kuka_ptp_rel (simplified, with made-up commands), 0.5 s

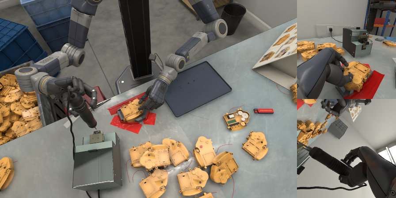R joints 58 42 -30 81 109 -79 -155, 576 -314 261, 96 28 5, -28 96 -1, 39, tips 16 21 125, 23 75 125, 6 74 126, -10 42 58, -22 42 52. L joints 28 43 -88 88 24 -20 65, 504 -131 55, 5 -75 -66, -91 24 -34, 13, tips 16 -27 124, 15 -66 125, 6 -43 74, -10 -41 67, -21 -39 60. Torso joints 489. Base. Camera 883 -178 738, -50 11 -86, 28 96 -4

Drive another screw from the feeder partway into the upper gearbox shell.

R: PTP_REL {A1 3.05, A2 -3.05, A3 -1.70, A4 5.63, A5 -0.31, A6 0.03, A7 2.12}
R: GRIP(23.9)
L: PTP_REL {A1 0.04, A2 0.01, A3 -0.01, A4 0.08, A5 0.00, A6 -0.05, A7 0.00}
L: GRIP(18.1)
